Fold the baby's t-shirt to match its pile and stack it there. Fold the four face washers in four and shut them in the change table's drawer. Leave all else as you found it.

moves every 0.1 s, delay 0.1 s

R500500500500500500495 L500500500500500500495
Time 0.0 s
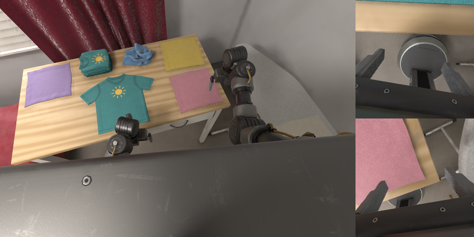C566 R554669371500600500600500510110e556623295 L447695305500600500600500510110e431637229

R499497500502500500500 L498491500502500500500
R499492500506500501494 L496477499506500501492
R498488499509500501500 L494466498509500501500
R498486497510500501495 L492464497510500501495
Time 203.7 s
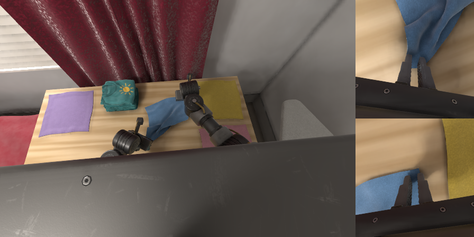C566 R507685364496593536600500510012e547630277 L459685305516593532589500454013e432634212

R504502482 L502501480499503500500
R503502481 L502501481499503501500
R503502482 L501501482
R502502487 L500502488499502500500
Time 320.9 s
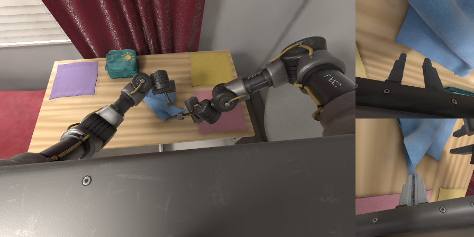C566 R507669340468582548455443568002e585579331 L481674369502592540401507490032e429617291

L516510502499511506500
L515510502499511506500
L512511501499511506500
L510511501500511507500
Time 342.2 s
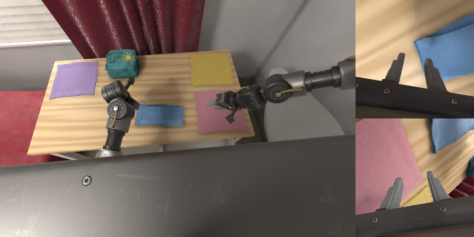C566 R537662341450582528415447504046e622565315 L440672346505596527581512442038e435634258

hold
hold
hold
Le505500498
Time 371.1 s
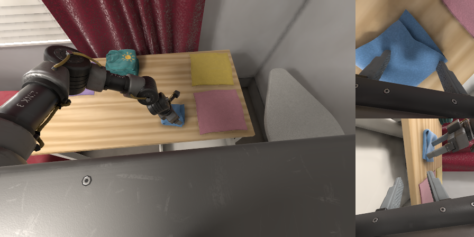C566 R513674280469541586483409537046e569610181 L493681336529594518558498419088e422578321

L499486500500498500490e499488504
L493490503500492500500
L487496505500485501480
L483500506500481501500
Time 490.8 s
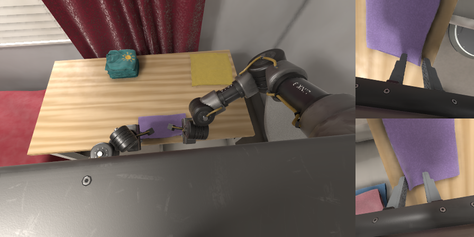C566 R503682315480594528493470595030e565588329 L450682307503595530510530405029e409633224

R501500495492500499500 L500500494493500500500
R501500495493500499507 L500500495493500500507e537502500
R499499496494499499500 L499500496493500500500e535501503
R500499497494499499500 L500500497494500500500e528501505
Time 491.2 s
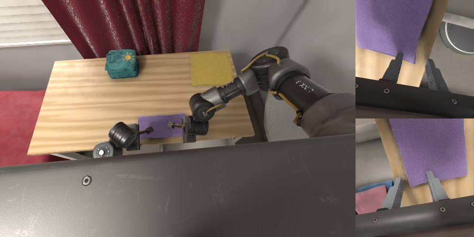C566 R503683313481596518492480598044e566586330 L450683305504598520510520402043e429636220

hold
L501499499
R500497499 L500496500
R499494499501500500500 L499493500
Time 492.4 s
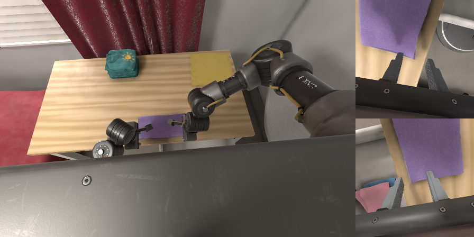C566 R503677312481597515492483598044e565583332 L450678304504598518510517402043e441635220

R500501496502498505500 L500500505500492498500
R500502492503495510500e528508493 L499500510500484495500
R501502489504494511500 L499499513500480494500
R501500490505495511503 L500499512500480494497
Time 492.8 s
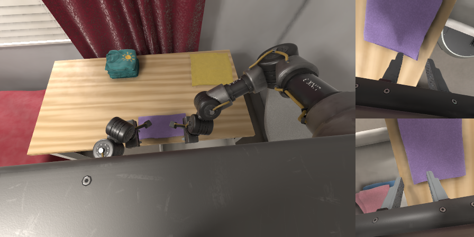C566 R503678310473595517489480597044e571584331 L449678307505598518524516404043e442635221

R501500489505495510500 L499500511500480494500
R501500489505496509500 L498500511501480494500
R501499488505496508500 L498499511501480494500
R502499489506496507500e528517479 L499499510501480494500
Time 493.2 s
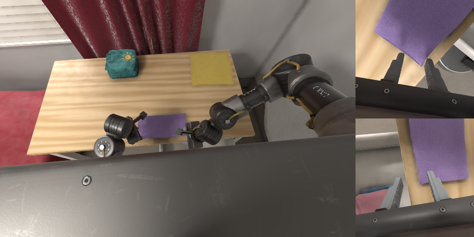C566 R504678306460589521486472595047e583589326 L449677311508598520551514415040e444635224

R502499489506496506500e528520476 L499500509500480494500
R503500489506497506500e526521474 L499500509500480494500
R502500489506497506500e523522472 L499500509500480494497
R502500490507498506503e522523469 L499500508500480494500
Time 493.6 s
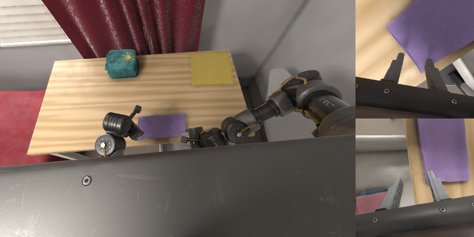C566 R504678301452584525484463592047e593596318 L448677315510597523573508433040e445635226

R502499490509498505500e521526463 L499500507500481494500
R503499489510499505500e519527459 L499500506501480494500
R504500489510499505500e513527459 L499499505501480494500
R504500489511500504500e507526462 L499500504500481494500
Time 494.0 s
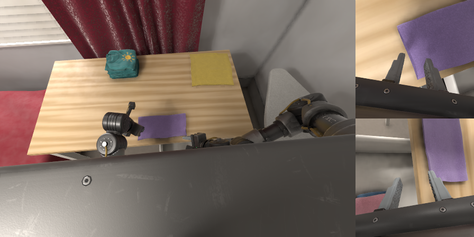C566 R506678297446577533485452586050e601606304 L448678318512596527590501456037e445635227

R503499490513501503500 L500500505500481494500
R503499489514502502500 L500500505500480494497
R504499489515503501500 L499500503500480494500
R504498488515504500503e494526452 L499500502501480494500
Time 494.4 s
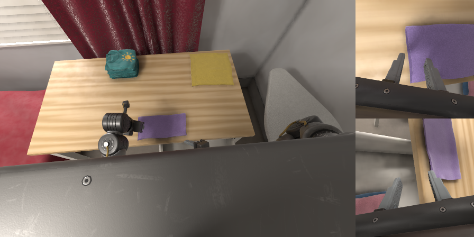C566 R507677293444569546487438577050e603615289 L448677320512595530598493482037e445636226

R504497488516505498500e493525446 L500500501501480494500
R504497488516505497500e491523443 L500500501500482495500
R504497487516506496500e489520441 L500501500500488497500
R504497487516507495500e486517442 L499503500
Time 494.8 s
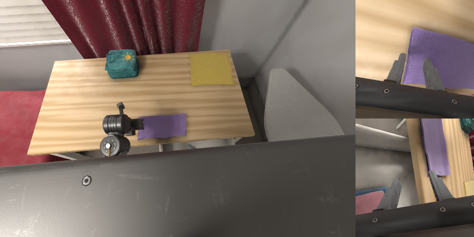C566 R509676289449559563489423563053e601625270 L448677321511594533599486508034e442636225

R505496487517508493500e483513443 L499505500500499499497
R505495487517508492500e481510445 L500507500
R505495486516508492500e480507445 L501508500
R504495487514508492500e481504448 L500507500
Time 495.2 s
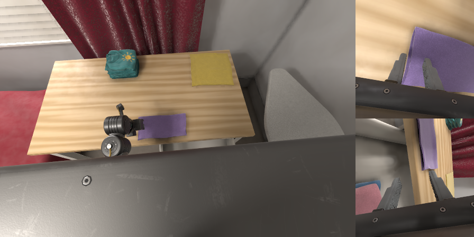C566 R512675283462547579486412546053e595630247 L448680320511594534598485510031e443636225

R502497491509505494500e487501465 L499505500
hold
R500500500
L501500501
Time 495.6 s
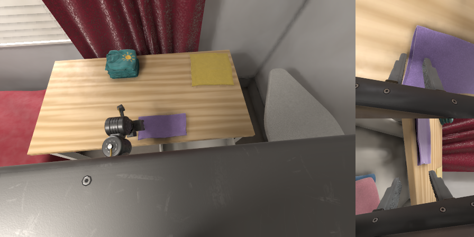C566 R513674280469541586482409537053e591631233 L448682321511593534598485510031e444635225

hold
hold
hold
hold
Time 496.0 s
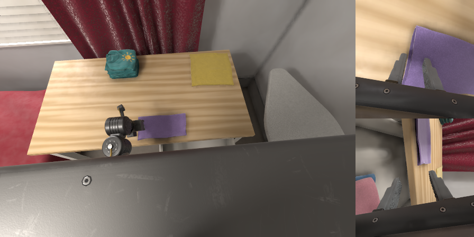C566 R513674280469541586483409537053e590631233 L448682320511594534598485510031e443635224

hold
R500499501
hold
hold
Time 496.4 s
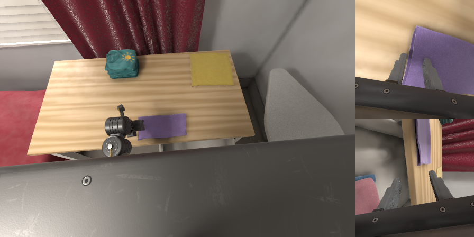C566 R513674280469541586483409537053e590631233 L448682320511594534598485510031e443635224

hold
L500502500
L500505500
L500507500
L500507500
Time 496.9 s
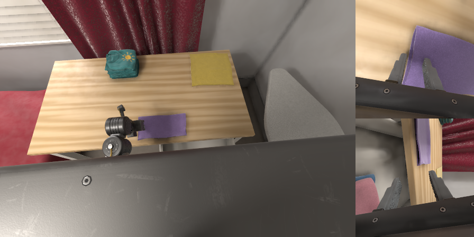C566 R513674280469541586483409537053e590631233 L448683320511594534598485510031e444635224

L500506500
L500506500
hold
L500503500500500500496
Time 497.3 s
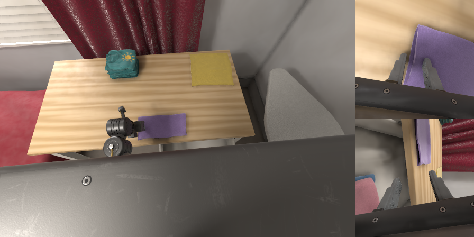C566 R513674280469541586483409537053e590631233 L448685321511593534598485510031e444635224

L501503500
L502503500500500498500
Le508499500
Le496501500
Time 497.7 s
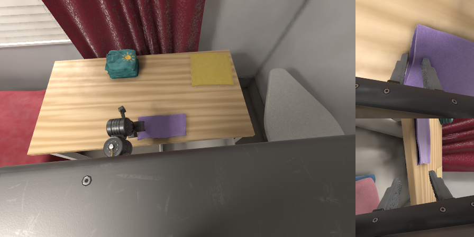C566 R513674281469541586483409537053e590631233 L448685321512593534598484510028e445635224

Le486502501
L502503500500501499495e490502502
L503503501500501498500
R500500500 L503502501500500497500
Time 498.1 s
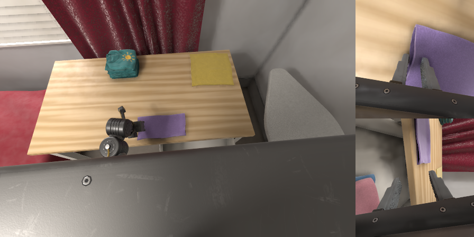C566 R513674281469541586483409537053e590631233 L448685321512593534598483510023e442636224

Le504499503
Le490501503
Le482502503
L501503500500501499496e485502504
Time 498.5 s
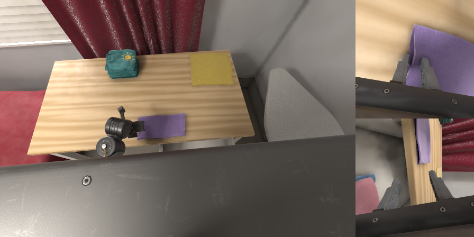C566 R513674280469541586483409537053e590631233 L448685321514593534598481510023e442636225

L502503501500501498500e497501505
L503503501500500496500e508500504
Le504500504
Le492501503
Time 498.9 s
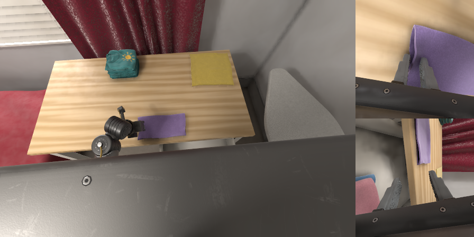C566 R513674281469541586483409537053e590631233 L449685321517592534597479510020e441636227

L503503501500501499494e488501503
L503503501501501496500e502500505
L503502501501500494496
L503503500500500493500
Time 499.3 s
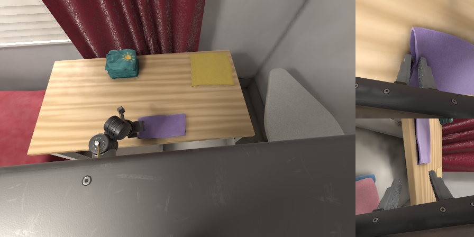C566 R513674280469541586483409537053e590631233 L449685321519592535597477509015e439636229

L504503500500500494496e515498509
L505503500
L506502501500501498495
L506502501500501499495
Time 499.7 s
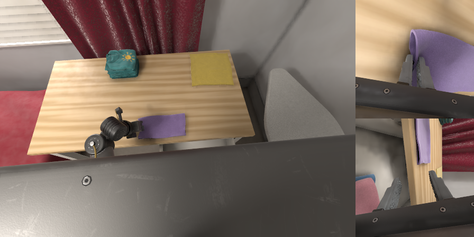C566 R513674280469541586483409537053e590631233 L450685321525590535595470510009e446636231

L505501501
hold
hold
L501499499
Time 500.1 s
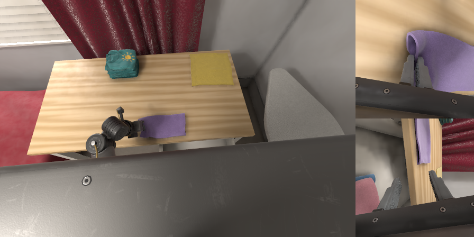C566 R513674280469541586483409537053e590631233 L451684321526590535595469509005e446635232

L501495499501501501500
L501492500502502502500e498500498
L501492500502502502500e495501499
L500492500502502501500e495501501
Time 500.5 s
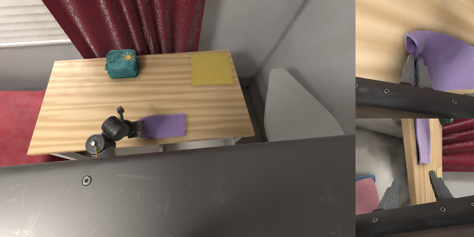C566 R513674280469541586483409537053e590631233 L452683321525590536595470507005e447635231

L500492500502502501500e496500502
L500494500
hold
hold
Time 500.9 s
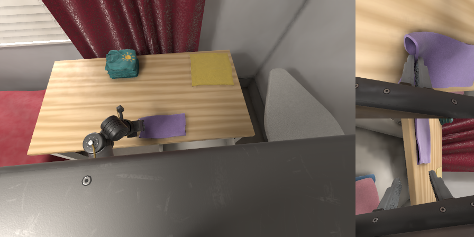C566 R513674280469541586483409537053e590631233 L452680321525589538596472504005e446636232

hold
hold
L502494501501500502500
L505488501502499505500
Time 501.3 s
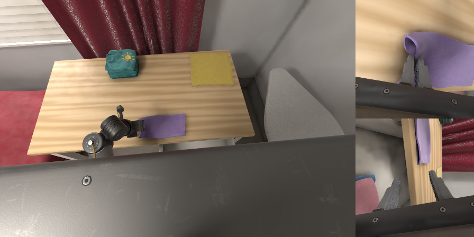C566 R513674280469541586483409537053e590631233 L452680321525589538596471505005e446636232

L507485501502499507500
L509485501502499507500
L510486501502499507500
L511488501502499506500
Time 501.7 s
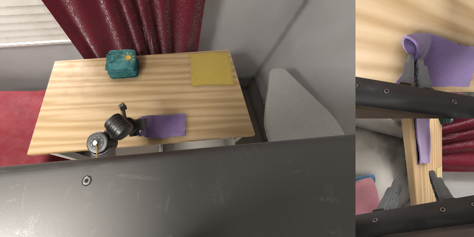C566 R513674280469541586483409537053e590631233 L454674321517590540598479505005e437636228

L512489501502499506500
L514490501502499506500
L515490501501499507500
L516490501500499507500
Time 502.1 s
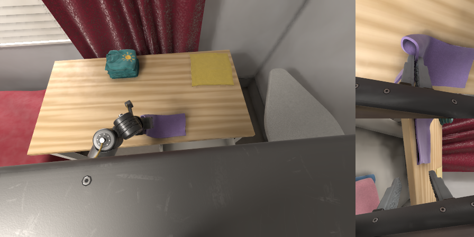C566 R513674280469541586483409537053e590631233 L459669322507590543599488507005e415635236

L519490501499498508500
L520490501499498508500
L521490503499498508500
L522491503499499508500
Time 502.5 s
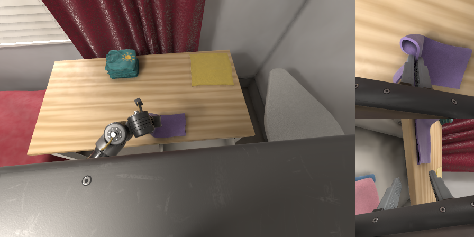C566 R513674280469541586483409537053e590631233 L466665322497590543600499510005e412633250

L522493502499499508500
L522496502499498508500
L521499502499498507500
L521502502499499507500
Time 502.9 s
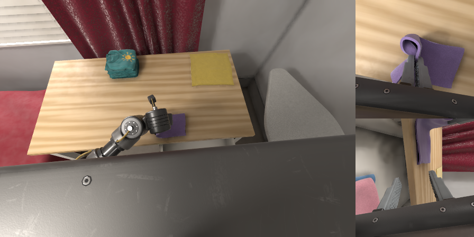C566 R513674280469541586483409537053e590631233 L475663323486590541599510512005e421632261

L520505501499499506500
L520506502500498506500
L520508502500498506500
L520509502499499506500
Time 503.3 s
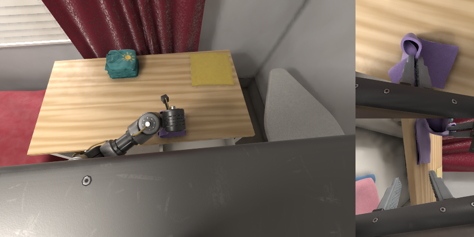C566 R513674280469541586483409537053e590631233 L483664324477589540597519514005e429630269

L519510501499499506500
L519511502499499505500
L519514501500499504500
L518517502500499503500
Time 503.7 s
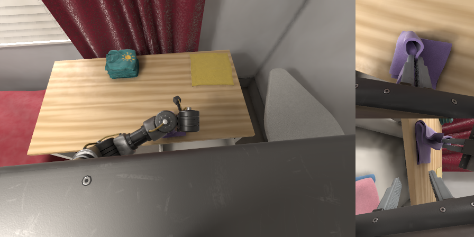C566 R513674280469541586483409537053e590631233 L491668325469587539595527515005e438627275

L516518501500500503500
L514518501
L511515500499500501500
L507512501
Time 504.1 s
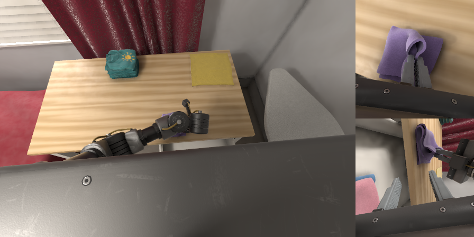C566 R513674280469541586483409537053e590631233 L497676325465585539594531516005e445624279

L506509501
L504507500
hold
hold
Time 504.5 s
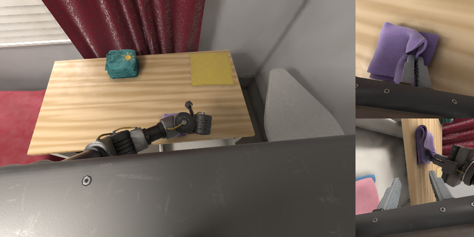C566 R513674280469541586483409537053e590631233 L500680326465585538594532516005e448623280

hold
L501501500500500499510
L503502501500500498509
L504502501500500498500
